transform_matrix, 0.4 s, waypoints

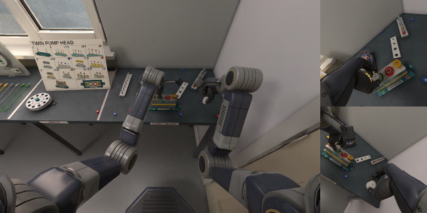R 499 -205 193, 0 0 -100, 100 1 0, 18, tips 15 30 124, 24 61 126, 6 63 125, -10 43 56, -22 41 51. L 602 6 109, -1 0 -100, -100 4 1, 15, tips 20 -31 124, 26 -63 126, 6 -59 124, -10 -42 56, -22 -42 51. Base. Head 0 52. Camera 109 1 636, 61 0 -79, 0 -100 0
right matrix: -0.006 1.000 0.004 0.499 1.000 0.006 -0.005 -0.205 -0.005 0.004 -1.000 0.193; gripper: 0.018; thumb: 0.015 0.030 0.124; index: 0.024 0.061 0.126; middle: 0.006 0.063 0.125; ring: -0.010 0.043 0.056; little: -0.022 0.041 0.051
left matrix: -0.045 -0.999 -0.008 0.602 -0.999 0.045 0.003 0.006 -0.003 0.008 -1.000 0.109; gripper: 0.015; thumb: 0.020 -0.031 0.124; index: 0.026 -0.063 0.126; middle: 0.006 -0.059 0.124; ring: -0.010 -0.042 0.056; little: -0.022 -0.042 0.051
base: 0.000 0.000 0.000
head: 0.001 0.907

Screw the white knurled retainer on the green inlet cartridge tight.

right matrix: -0.006 1.000 0.004 0.499 1.000 0.006 -0.004 -0.205 -0.004 0.004 -1.000 0.193; gripper: 0.003; thumb: 0.016 0.042 0.121; index: 0.022 0.054 0.123; middle: 0.006 0.058 0.123; ring: -0.010 0.043 0.055; little: -0.021 0.041 0.051
left matrix: -0.237 -0.972 -0.009 0.602 -0.972 0.237 0.002 0.000 0.001 0.009 -1.000 0.109; gripper: 0.000; thumb: 0.016 -0.063 0.109; index: 0.020 -0.043 0.118; middle: 0.006 -0.047 0.119; ring: -0.010 -0.043 0.056
